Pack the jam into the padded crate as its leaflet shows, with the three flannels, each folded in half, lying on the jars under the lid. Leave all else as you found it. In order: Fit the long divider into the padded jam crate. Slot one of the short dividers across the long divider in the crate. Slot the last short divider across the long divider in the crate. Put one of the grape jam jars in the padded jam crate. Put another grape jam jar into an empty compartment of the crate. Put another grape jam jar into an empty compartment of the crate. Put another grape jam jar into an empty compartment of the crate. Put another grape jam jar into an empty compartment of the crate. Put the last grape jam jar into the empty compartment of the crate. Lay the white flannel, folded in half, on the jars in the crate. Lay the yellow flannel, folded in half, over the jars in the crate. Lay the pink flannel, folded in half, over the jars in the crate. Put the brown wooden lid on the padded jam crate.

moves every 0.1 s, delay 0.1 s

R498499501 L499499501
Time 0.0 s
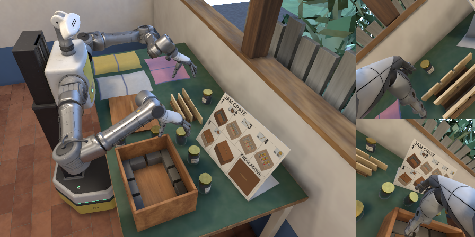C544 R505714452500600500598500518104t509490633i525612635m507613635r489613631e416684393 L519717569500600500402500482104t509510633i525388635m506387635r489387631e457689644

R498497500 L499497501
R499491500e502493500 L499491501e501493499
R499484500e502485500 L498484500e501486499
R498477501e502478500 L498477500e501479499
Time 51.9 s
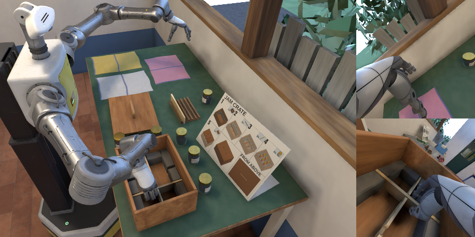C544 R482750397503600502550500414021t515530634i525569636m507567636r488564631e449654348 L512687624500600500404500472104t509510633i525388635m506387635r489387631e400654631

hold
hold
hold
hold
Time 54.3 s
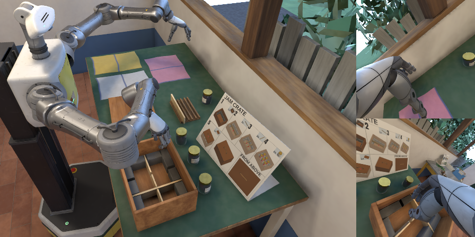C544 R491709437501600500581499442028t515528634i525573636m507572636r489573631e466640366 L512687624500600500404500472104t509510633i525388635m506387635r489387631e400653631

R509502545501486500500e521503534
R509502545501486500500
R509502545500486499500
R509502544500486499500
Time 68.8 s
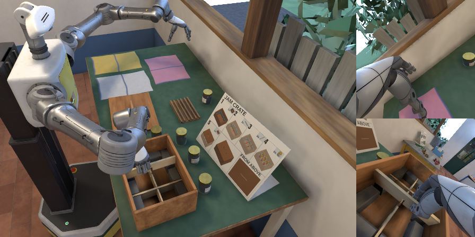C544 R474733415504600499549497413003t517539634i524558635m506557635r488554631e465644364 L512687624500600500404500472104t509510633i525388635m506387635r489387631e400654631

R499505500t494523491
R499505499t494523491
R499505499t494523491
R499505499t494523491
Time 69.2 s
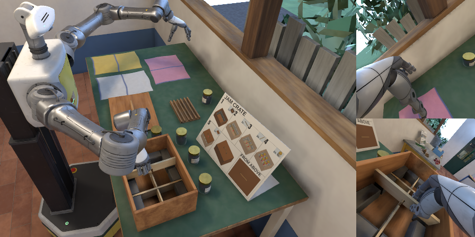C544 R474735415504600499549497413003t517539634i524558635m507557635r488554631e466646364 L512687624500600500404500472104t509510633i525388635m506387635r489387631e400654631

R499505499t494523491
R499504500t494523491
Rt494523491
Rt494523491
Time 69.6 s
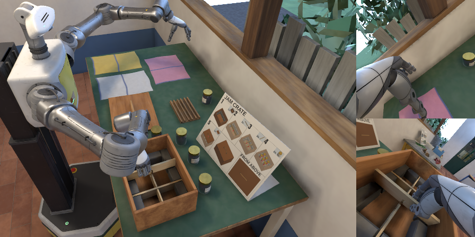C544 R474737416504600499549497413003t517539634i524558635m507557635r488554631e466647365 L512687624500600500404500472104t509510633i525388635m506387635r489387631e400654631

Rt494523491
Rt494523491
R499501499t494523491
R499503499t493523491
R498505500t493523491
R498505500t493523491
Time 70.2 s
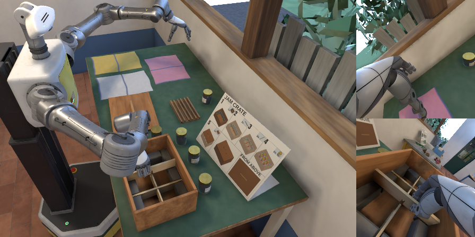C544 R474738415504600499549497413003t517539634i524558635m507557635r488554631e466648365 L512687624500600500404500472104t509510633i525388635m506387635r489387631e400654631

R499505499t493523491
R499505499t493523491
R499505499t493523491
R499505499t493523491
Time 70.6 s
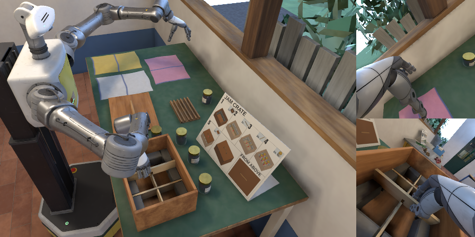C544 R474741416504600499549497413003t517539634i524558635m507557635r488554631e467650365 L512687624500600500404500472104t509510633i525388635m506387635r489387631e400654631

R499505499t493523491
R499505500t493523491
R499505500t493523491
R499505500t493523491r501495498
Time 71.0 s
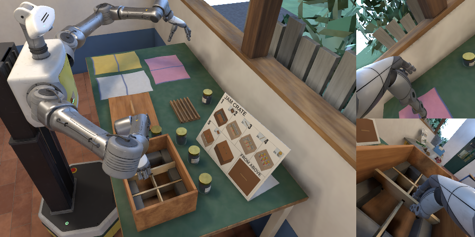C544 R474743416504600499549497413003t517539634i524558635m507557635r488554631e467652366 L512687624500600500404500472104t509510633i525388635m506387635r489387631e400654631

R499505499t492523491
R499505499t492523491
R500505500t492523491m499495497r500496498
R500506500t492523491
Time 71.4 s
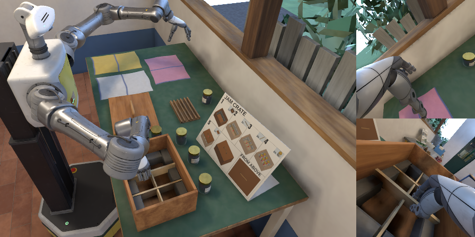C544 R474746415504600499549497413003t517538634i524558635m507556635r489554631e468653366 L512687624500600500404500472104t509510633i525388635m506387635r489387631e400654631

R499506499t492523491
R499505499t492523491
R499505500t492523491
R499505500t492523491
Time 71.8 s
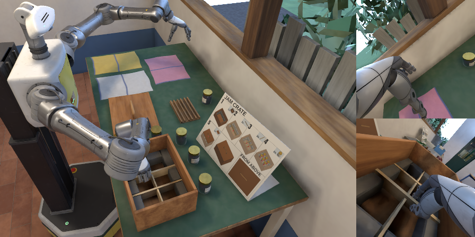C544 R474749416504600499549497413003t517538634i524558635m506556635r489554631e468655367 L512687624500600500404500472104t509510633i525388635m506387635r489387631e400654631

R499505499t492523491
R499505499t492523491
Rt492523491
R499499499t492523491
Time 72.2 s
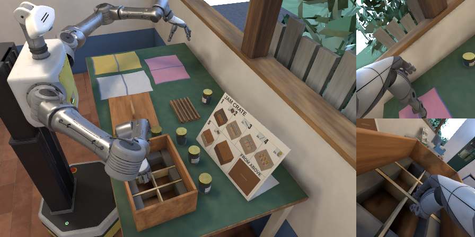C544 R474750416504600499549497413002t517539634i524558635m506556635r489554631e469657367 L511687624500600500404500472104t509510633i525388635m506387635r489387631e400654631

Rt492523491
Rt492523491
Rt492523491
Rt492523491m500495498
Rt492523491
Rt495514495i499492497m500497499r500498499
R499500500500500501500t499502500i500499500m500499500r500499500
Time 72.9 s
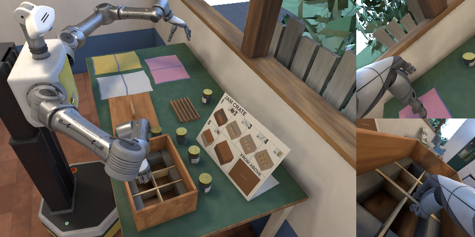C544 R474750416504600499549497413003t517538634i524558635m506556635r489554631e468657367 L512687624500600500404500472104t509510633i525388635m506387635r489387631e400654631

Rt500499500i500501500m500501500r500501500
hold
Rt500500499i500501499m500501499r500501500
Rt500500499i500501500m500501500r500501500
Rt499497500i500504500m500504500r500504500
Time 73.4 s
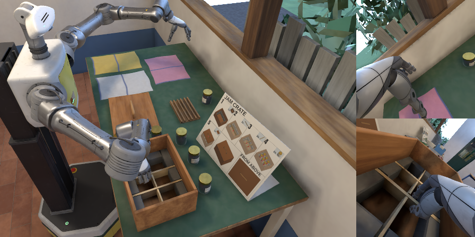C544 R474750416503600499549498413007t516536634i525560635m506558635r489555631e469657367 L512687624500600500404500472104t509510633i525388635m506387635r489387631e400654631

Rt499492500i500510500m500511500r500511500
Rt498491500i500511500m500513500r500516500
Rt499494500
Rt500499500r500508500
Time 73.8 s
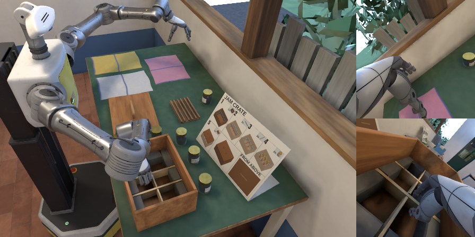C544 R474750416503600499549498413025t515528634i525570635m506570635r489568631e469657367 L512687624500600500404500472104t509510633i525388635m506387635r489387631e400654631

hold
Rm500501500
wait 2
R500493499t500498500i500503500m500502500r500502500 L502500494t500499500i500501500m500501500r500501500
R500485499t499494500i500506500m500506500r500505500 L506502489500501500500t501496501i500504501m500505500r500505500
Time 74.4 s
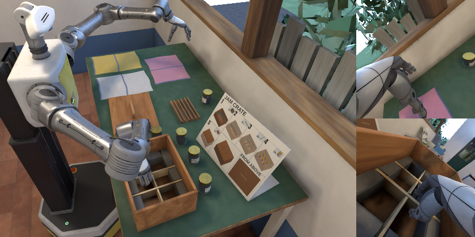C544 R474750416503600499549498413028t515529634i525572635m506573635r489573631e469657367 L512687624500600500404500472104t509510633i525388635m506387635r489387631e400654631

R499476499t499491500i500509500m500509500r500509500 L511504483500502500500t501493500i500507500m500508500r500508500
R499469500t498490500i500510500m500511500r500510500 L515506478500503500500t502490500i500510500m500510500r500510500
R499463500t498489500i500511500m500511500r500511500 L518507474500503500500t502490500i500510500m500510500r500510500
R499460499t498489500i500511500m500511500r500511500 L520508471500503500500t500491501i500504501m500504500r500505500
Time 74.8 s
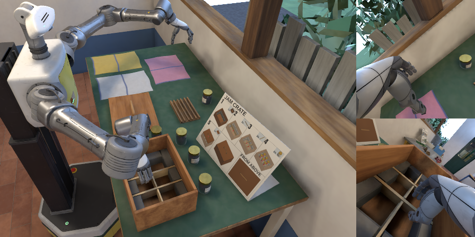C544 R474741416504600499549498413045t514520634i525581635m506582635r489582631e467650365 L516689618500600500403500475090t510502634i525396636m506395635r489395631e405656629

R500458499t498489500i500511500m500511500r500511500 L521508470501504499500t500499500i500501500r500501500
R500458499t498491500i500509500m500509500r500509500 L520509470501504499500t500499500i500502500m500502500r500501500
R500458499 L520508470500503500500t500489500i500505500m500504500
R501458498 L520508470500503500500t500500499i500499500m500501500
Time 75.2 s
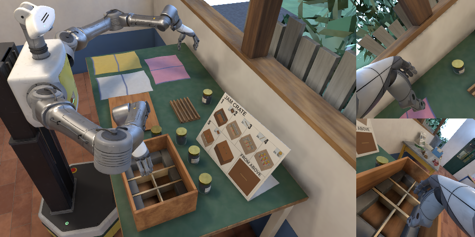C544 R474724415504600499549498413072t512507634i525595635m506595635r489596631e462639361 L525693606500600500402500480080t511496634i525401636m506400635r489400631e415660624

R507462492500499500500 L521509470500504499500t500498500i500500499m500501500r500501500
R514468485500497500500 L521509470500504499500t499506500
R522479478500495501500e469484478 L520508470500503499500i500501500e525505482
R527488473500493501500 L520508470500503500500
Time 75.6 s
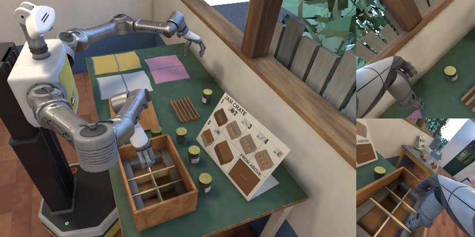C544 R477708412504600499551498414076t511505634i525597635m506597635r489598631e453630355 L534697593500600500401500485075t511493634i525403635m506402635r489401631e426664618

R529494471500492500500 L520508470500504500500
R530496470500492500500 L520509470500504499500
R530497470500493500500 L520509471500503499500
R530497470500493499500 L520510472500503499500
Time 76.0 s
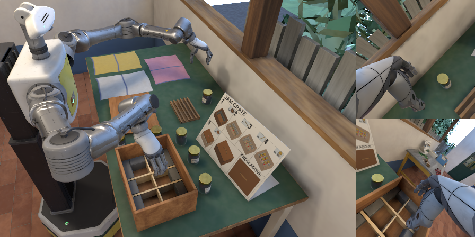C544 R490705401501600500560499420076t511505634i525597635m506597635r489598631e439627346 L543701580500600500400500490077t511496634i525403636m506403635r489402631e435666610

R529498471500493499500 L519514473500504499500
R529498471500493500500 L518518475500504499500
R530497471500493500500 L515523479500503499500
R529497471500493499500 L512527483
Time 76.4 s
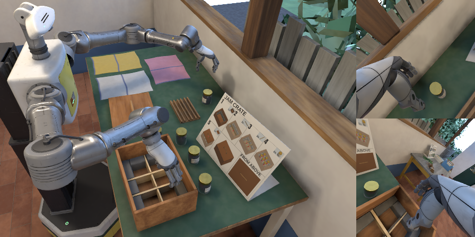C544 R502704388501600500568500427076t511505634i525597635m506597635r489598631e431627342 L551707568500600500400500495077t511496634i525403636m506403635r489402631e444670600

R527497473500493499500 L507530488500501500500
R526497475500493499500 L504530493e505514488
R524498477500494499500 L501529497e501512493
R520498480499495500500 L499526500
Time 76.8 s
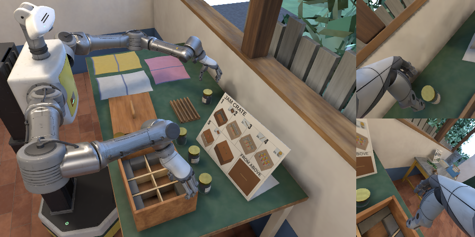C544 R514703376500600500575500434076t511505634i525597635m506597635r489598631e428628340 L556720562499600500400499497077t511496634i525403636m506403635r489402631e447675594

R517498483499496500500 L498522500
R515498485500496499500 L498520501
R513499488500497499500 L499517501
R510499490500498499500 L499512501
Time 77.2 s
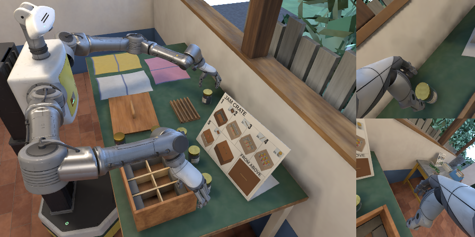C544 R522702368499600500580501440076t511505634i525597635m506597635r489598631e428629340 L556730562499600500400499497077t511496634i525403636m506403635r489402631e446680593

R507498494500498500500 L498508501
R503498496 L498505501
L499502500
L499500500
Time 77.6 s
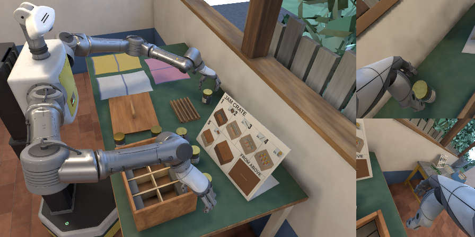C544 R526702364499600500581501442076t511505634i525597635m506597635r489598631e429629340 L556734562500600500400500497077t511496634i525403636m506403635r489402631e446683592

hold
hold
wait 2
R499498503 L498499503
hold
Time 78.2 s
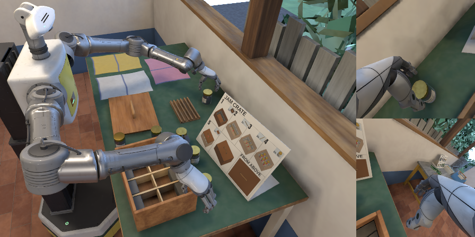C544 R526702364499600500581501442076t511505634i525597635m506597635r489598631e429629340 L556735562500600500400500497077t511496634i525403636m506403635r489402631e446683592

hold
hold
L499505501
L499511500
L499514500
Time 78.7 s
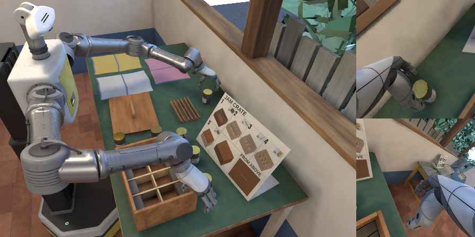C544 R526702365499600500581501442076t511505634i525597635m506597635r489598631e429629340 L556735563500600500400500497077t511496634i525403636m506403635r489402631e446683592

L499513500
L498510501500500499500
L498506501
hold
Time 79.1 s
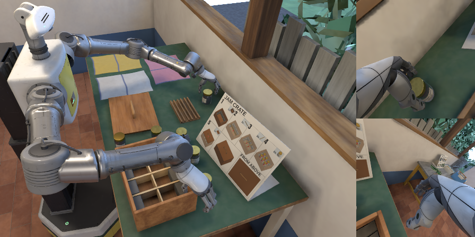C544 R526702365499600500581501442076t511505634i525597635m506597635r489598631e429629340 L556741563500600500400500497077t511496634i525403636m506403635r489402631e446686591

L499500500
hold
hold
Lm500502500r500502500
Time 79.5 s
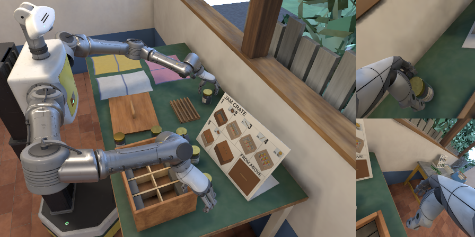C544 R526702365499600500581501442076t511505634i525597635m506597635r489598631e429629340 L556742563500600500400500497077t511496634i525403636m506403635r489402631e446687590

Lt501497500i500504500m500505500r500505500
Lm500505500r500505500
Li500504500m500505500r500505500
Lt501497500i500504500m500505500r500505500
Lt501496500i500504500m500505500r500505500
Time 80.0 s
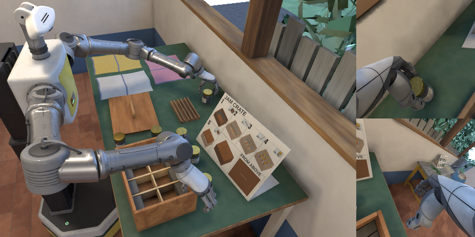C544 R526702365499600500581501442076t511505634i525597635m506597635r489598631e429629340 L556742563500600500400500497069t511493634i525407636m506409635r489408631e446687590

Li500504500m500505500r500505500
Lt501496500i500504500m500505500r500505500
Lt501496500i500505500m500505500r500505500
Lt501496500i500505500m501500500r500505500
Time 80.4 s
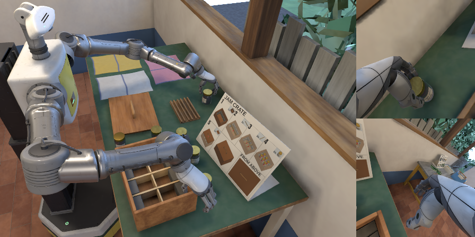C544 R526702365499600500581501442076t511505634i525597635m506597635r489598631e429629340 L556742563500600500400500497059t512489634i525412636m506414635r489414631e446687590

Lt501495500i500505500m500499500r500505500
Lt501495500i500505500r500505500
Lt500500499i500506500r500505500
Lt500494499i500504499m500503499r500501500
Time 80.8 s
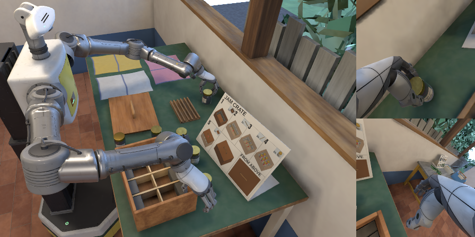C544 R526702365499600500581501442076t511505634i525597635m506597635r489598631e429629340 L556742563500600500400500497054t513485634i525417636m506413636r489420631e446687590

Lt501483498i499509498m500506499
Lt502472495i499514497m500508498
Lt502471494i499515497m500508498
Lt502471494i499517497m500510498r500501500
Lt502471494m500511498r500503500
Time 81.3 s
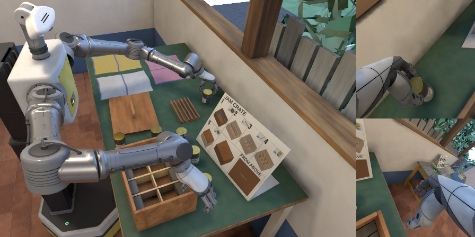C544 R526702365499600500581501442076t511505634i525597635m506597635r489598631e429629340 L556742563500600500400500497050t513483634i525418635m506415635r489420631e445687590

Lt502471494
Lt502471493r500504499
Lt502471493r500504499
Lt502471493
L499498501t502471494
L499492501t502471494
L499484501t502470493
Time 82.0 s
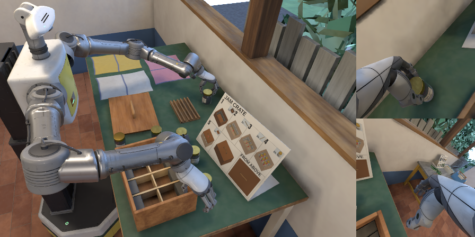C544 R526702365499600500581501442076t511505634i525597635m506597635r489598631e429629340 L556742563500600500400500497050t513483634i526419635m507415635r489422631e446687590

L498474500t502470493
L498466500t502470493
L498460501t502470493i497517496
L499457500t502470493e506477502
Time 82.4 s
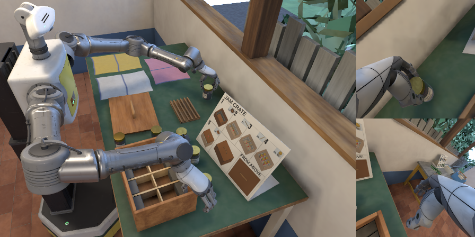C544 R526702365499600500581501442076t511505634i525597635m506597635r489598631e429629340 L556731563500600500400500497050t513483634i526419635m507415635r489422631e446683592

L499456501t502470493e506475502
L498456500t502470493e506476501
L497456498t502470493e504478500
L495457495t502470493e505478499
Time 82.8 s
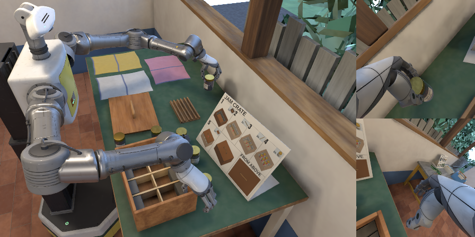C544 R526702365499600500581501442076t511505634i525597635m506597635r489598631e429629340 L556713563500600500400500497050t513483634i525419635m506415635r489422631e447673595

L491460488t502470493
L486465481500501500500t502470493
L482475474500503500500t502470493
L479484468500505500500t502470493
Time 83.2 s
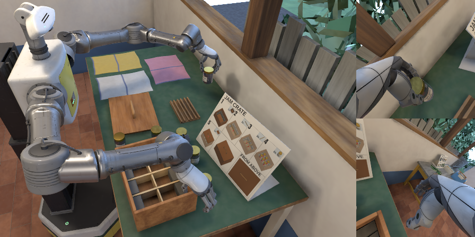C544 R526702365499600500581501442076t511505634i525597635m506597635r489598631e429629340 L552698556501600500400501498050t513483634i525419635m506415635r489422631e447666596

L477492465500505501500t502470493
L477496464500504501500t502470493
L477499464500504501500t502470493
L476500464500505500500t502470493
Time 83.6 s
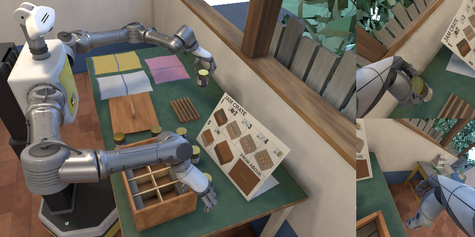C544 R526702365499600500581501442076t511505634i525597635m506597635r489598631e429629340 L543695542501600501400501505050t513483634i525419635m506415635r489422631e447665596

L476499464500505500500t502470493e504502494
L476499464499504501500t501470493e505499493
L477499464499504501500t501470493e507501490
L477499465500504501500t501470493
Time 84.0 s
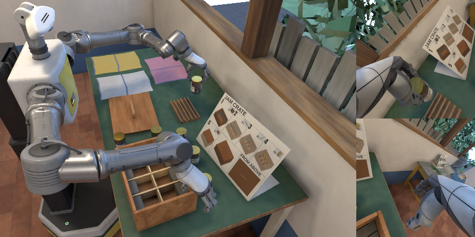C544 R526702365499600500581501442076t511505634i525597635m506597635r489598631e429629340 L533696526501600500401501511050t513483634i525419635m506415635r489422631e448666595

L477498465500504500500t501470493
L477498465500504500500t501470493
L476499464500505500500t501470493
L476499464500505501500t501470493
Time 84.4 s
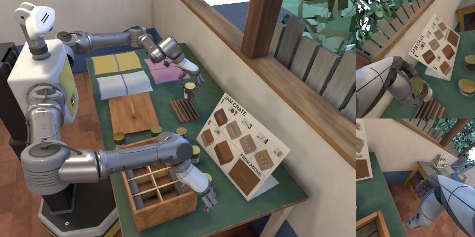C544 R526702365499600500581501442076t511505634i525597635m506597635r489598631e429629340 L523696511501600500401501517050t513483634i525419635m506415635r489422631e451668590

L477498465500504501500t501470493
L477498465500504500500t501470493
L477498465500504500500t501470493
L476498465499504500500t501470493e510499480
